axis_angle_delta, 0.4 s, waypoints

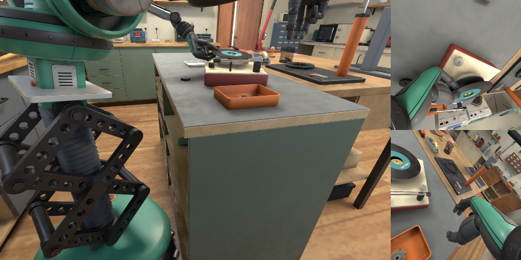R 466 -466 1045, 0 1 -100, 100 -2 0, 51, tips 15 14 124, 23 80 125, 6 80 125, -10 40 66, -22 39 60. L 574 -110 965, 33 -94 -6, 4 -5 100, 0, tips 13 -41 124, 20 -51 126, 6 -53 125, -10 -43 56, -22 -42 51. Base. Camera -158 -677 1057, 65 60 -47, 69 -73 1

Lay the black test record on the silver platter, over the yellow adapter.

right position: 0.0 0.0 0.0; gripper: 5.1; thumb: 0.0 0.0 0.0; index: 0.0 0.0 0.0; middle: 0.0 0.0 0.0; ring: 0.0 0.0 0.1; little: 0.0 0.0 0.0
left position: -0.1 -0.2 -0.2; rotation: -0.15 0.98 0.11 2.9; thumb: -0.1 -2.1 -0.9; index: -0.1 1.5 -0.6; middle: 0.0 0.6 -0.3; ring: 0.0 0.0 0.0; little: 0.0 0.0 0.0
base: 0.0 0.0 0.0
